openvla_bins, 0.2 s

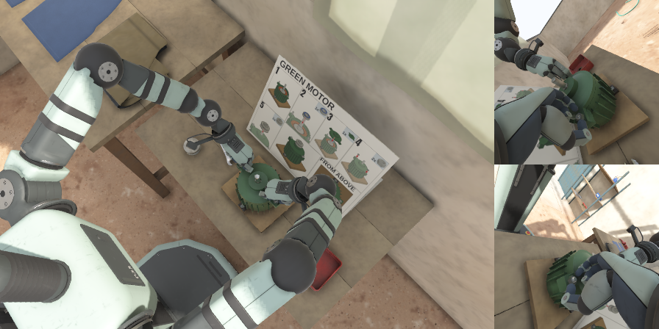R 80 99 1043, 3 32 95, -96 -27 12, 10, tips 15 23 90, 14 56 92, 6 36 62, -8 34 55. L -17 1 1085, 10 39 92, -75 -57 33, 10, tips 14 -23 90, 15 -56 92, 5 -37 62, -8 -34 55. Base. Camera 1136, -8 -34 -94

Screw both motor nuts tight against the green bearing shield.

127 128 128 122 102 51 33 128 128 128 128 128 128 128 128 128 128 128 128 128 127 128 125 107 73 33 128 128 128 128 128 128 128 128 128 128 128 128 128 128 128
